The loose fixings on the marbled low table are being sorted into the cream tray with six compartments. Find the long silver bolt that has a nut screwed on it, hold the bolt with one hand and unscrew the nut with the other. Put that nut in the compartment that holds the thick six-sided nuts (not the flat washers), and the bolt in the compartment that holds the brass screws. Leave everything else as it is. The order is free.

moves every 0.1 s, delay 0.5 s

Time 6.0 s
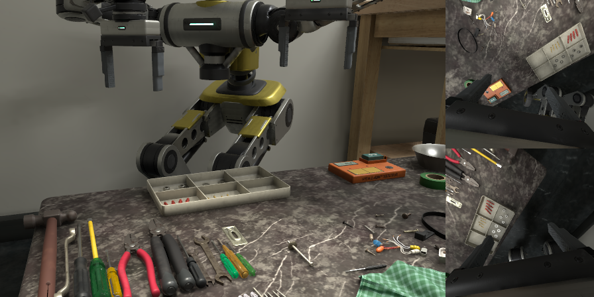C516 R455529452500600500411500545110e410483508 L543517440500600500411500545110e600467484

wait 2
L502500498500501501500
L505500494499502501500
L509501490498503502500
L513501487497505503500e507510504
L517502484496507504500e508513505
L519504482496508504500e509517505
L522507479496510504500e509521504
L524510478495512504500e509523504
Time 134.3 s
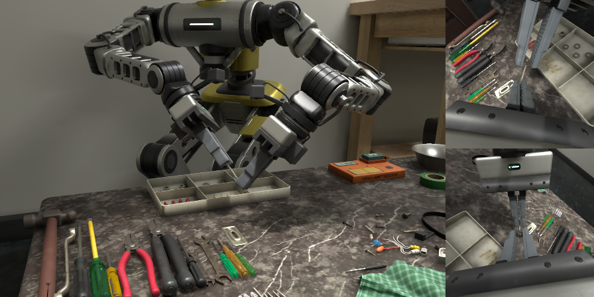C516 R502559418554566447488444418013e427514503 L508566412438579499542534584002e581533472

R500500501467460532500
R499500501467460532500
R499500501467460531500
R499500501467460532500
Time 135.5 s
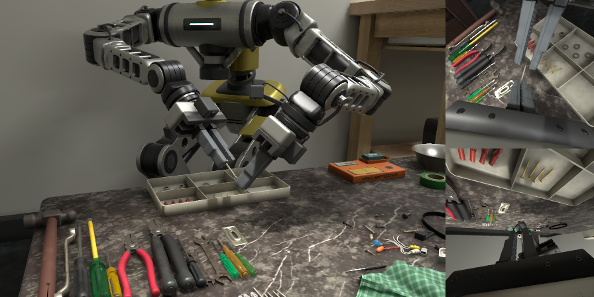C516 R502558418554565447547529583013e427509502 L507566412438579499542534584002e581533472

R498499500467461532500
R498499500467461532500
R498499500467460532500
R499499500467460532500
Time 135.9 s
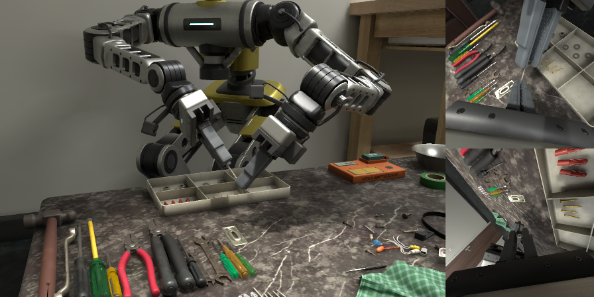C516 R502558418554565447475573564013e427508502 L507566412438579499542534584002e581533472

R499499500469463529500
R499499500480477519500
R499499500493491507500
hold
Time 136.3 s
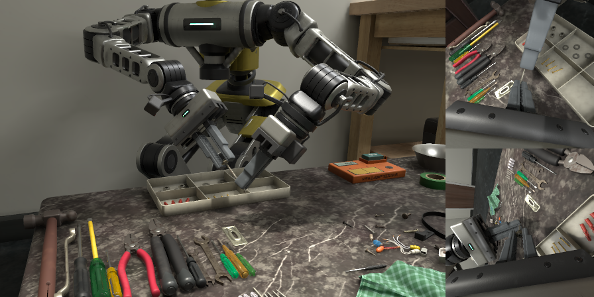C516 R502558418554566447422562497013e426508502 L507566412438579499542534584002e581533472

hold
R499499500514517487510
R499499500527533474500
R499499500533540468500
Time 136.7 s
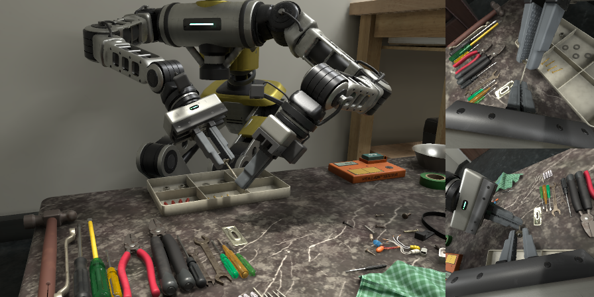C516 R501558418554566447419523446013e426507502 L507566412438579499542534584002e581533472

R500500500533540468500
R500500500533540468500
R500500500534540468500e501498499
R500500500534540468500
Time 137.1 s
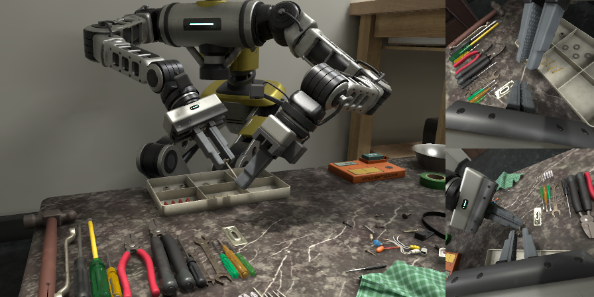C516 R501558418554566447416539463023e426508502 L508566412438579499542534584002e581533472

R500500500533540469500
R500501500533540469500
R500501500533540468500
R501500500533540468500
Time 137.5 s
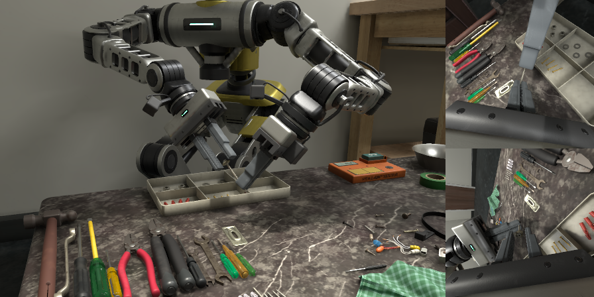C516 R501558418554565447445575536023e426508502 L508566412438579499542534584002e581533472

R500500500533540468500
R500500499533540469500
R500500499533540469500
R501500500533540468500
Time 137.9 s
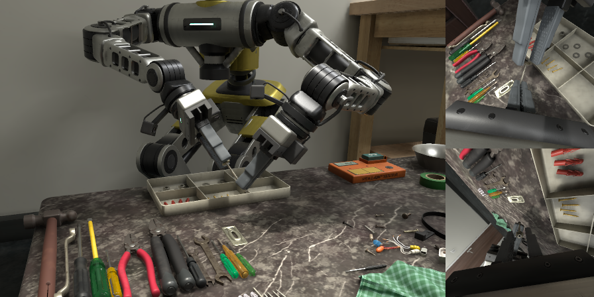C516 R501558418554566447515554583023e426508502 L508566412438579499542534584002e581533472

R501501500533540468500
R500500500533540468500
R500500500533540468500
R500500500533540468500
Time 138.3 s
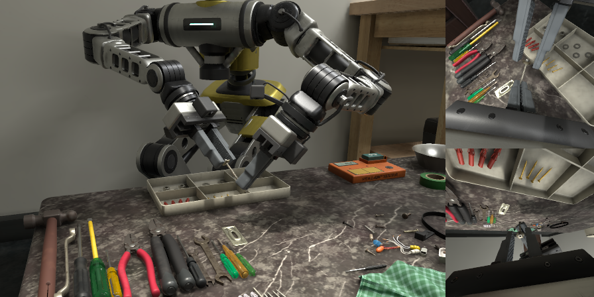C516 R501558418553566447574493566023e426509502 L508566412438579499542534584002e581533472

R500500500533540468500
R500500500533540468500
R500501500533539469500e501502500
R500501500534539469500
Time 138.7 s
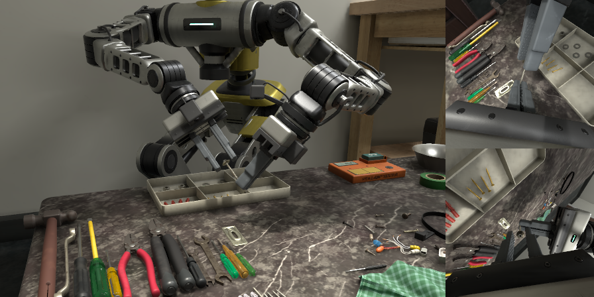C516 R501558418554565447577437501023e426511502 L508566412438579499542534584002e581533472

R501500500534540468500
R501500500533540468500
R501500500530537471500
R500500500520524481500
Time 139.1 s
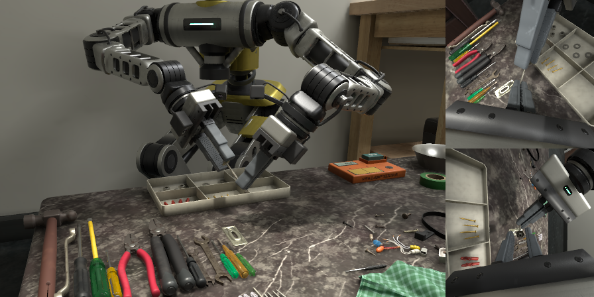C516 R501558418554565447522428434023e427513503 L508566412438579499542534584002e581533472

hold
hold
hold
R500500500486484513477
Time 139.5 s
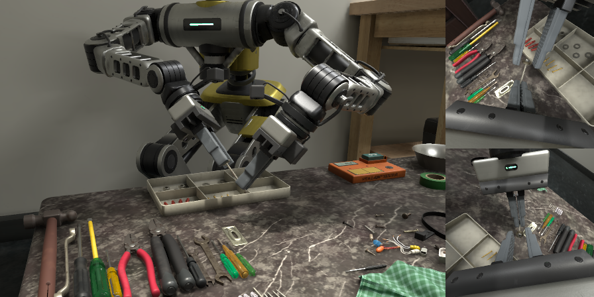C516 R502559418554566447451473417023e427515503 L508566412438579499542534584002e581533472

R500500500473467526500
R500500500467460532500
R500500500467460532500
R500499500467460532500
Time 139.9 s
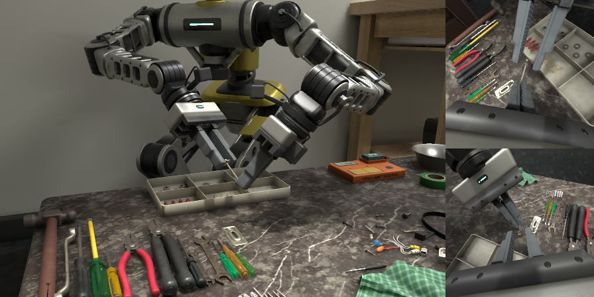C516 R502558418554566447438489423023e427515503 L508566412438579499542534584002e581533472

R500499500467460531500
R500500501467460531500
R499500501467460532500
R499500501467460532500
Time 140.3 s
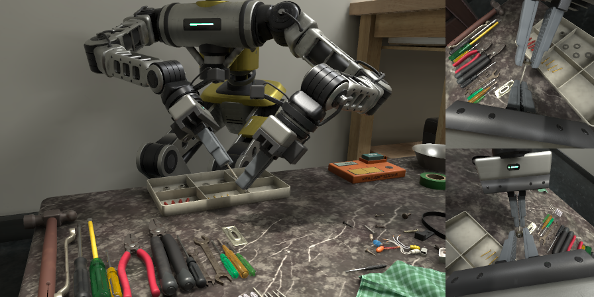C516 R502559418554566447488444418015e427513503 L508566412439579499542534584002e581533472

R499500501467460532500
R499500501467460532500
R499500501467460532500
R499500501467460532500
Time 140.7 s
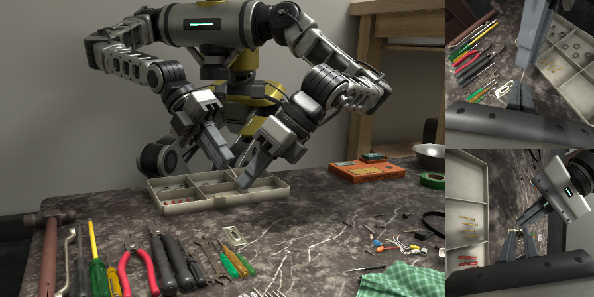C516 R502558418554566447557425466015e427511502 L508566412438579499542534584002e581533472

R499500500467460532500
R499500500467460532500
R499500500467460532500
R498500501467460532500
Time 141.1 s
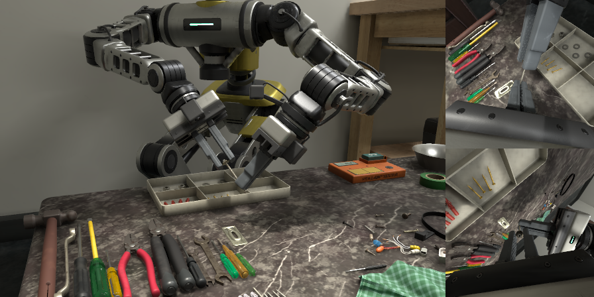C516 R502558418554566447584463540015e427510502 L507566412438579499542534584002e581533472

R498500501467460532500
R498500500467460532500
R498500500467461532500
R498499500467461532500
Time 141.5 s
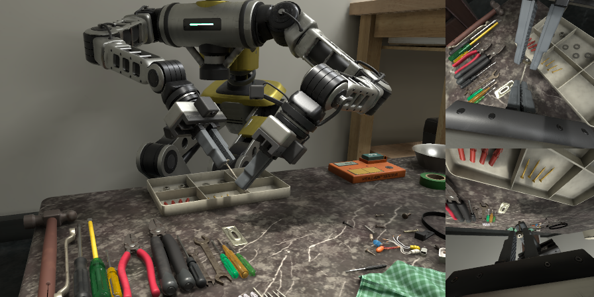C516 R502558418554565447547529583015e427509502 L507566412438579499542534584002e581533472

R498499500467460532500
R498499500467460532500
R498499500467460532500
R498499500467460532500
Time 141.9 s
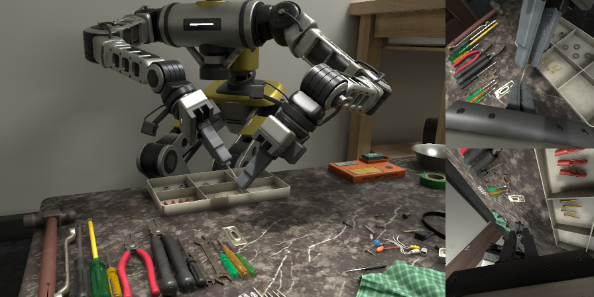C516 R502558418554565447475573564015e426508502 L507566412438579499542534584002e581533472

R499499500469463530500
R499499500480477519500
hold
R499499500499499501500
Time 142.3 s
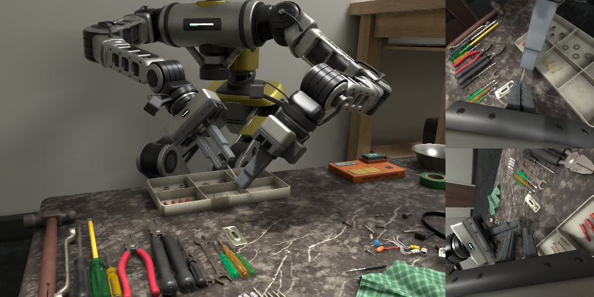C516 R501558418554565447422562497015e426508502 L507566412438579499542534584002e581533472

hold
R499499500502503498510
R499499500514516487508
R499499500526531475500
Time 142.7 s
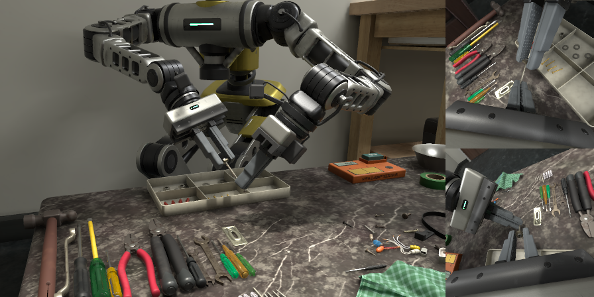C516 R501558418554566447419523446015e426507502 L507566412438579499542534584002e581533472

R499500500532539469500
R500500500533540468500
R500500500533540468500e500499500
R500500500533540469500
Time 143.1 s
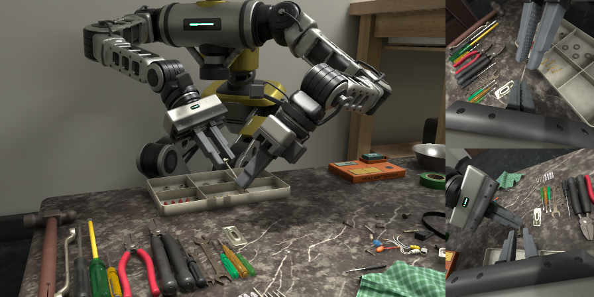C516 R501558418554566447418526450025e426507502 L508566412438579499542534584002e581533472

R500500500533539469500
R500501500533540468500
R500500500533540468500
R501500500533540468500
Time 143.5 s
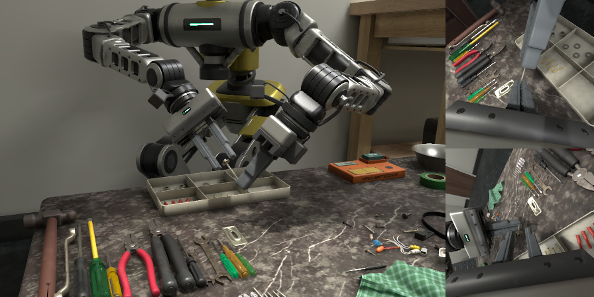C516 R501558418554565447432571518023e426508502 L508566412438579499542534584002e581533472

R500500500533540468500
R500500500533540469500e501499499
R500500499533539469500
R501500499533539468500
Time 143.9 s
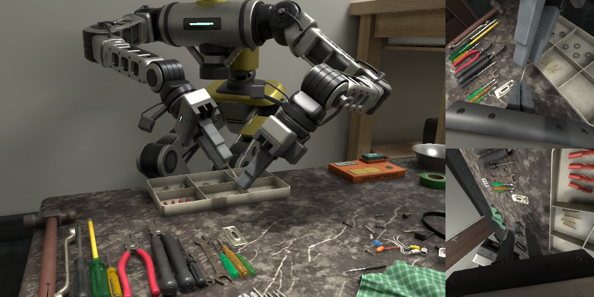C516 R501558418554566447496565576023e426508502 L508566412438579499542534584002e581533472

R500501500533540468500
R500500500533540469500
R500500500533540469500
R501500500533540468500
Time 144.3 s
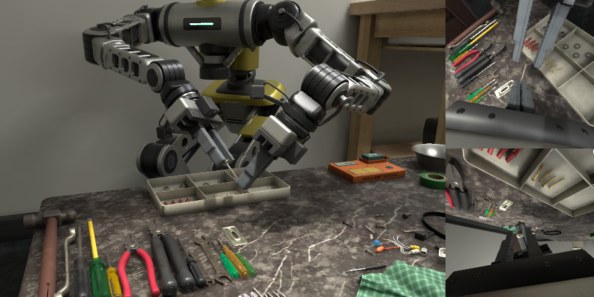C516 R501558418553566447563511577023e426509502 L508566412438579499542534584002e581533472

R501501500533540468500
R500500500533540469500e500502501
R500500500533540469500
R500500500533539468500
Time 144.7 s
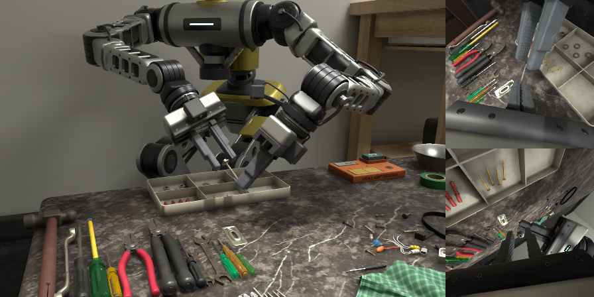C516 R501558418554566447583449521023e426510502 L508566412438579499542534584002e581533472

R500501500533539468500e500504501
R500501500533540469500
R501500500533540469500
R501500500531537470500
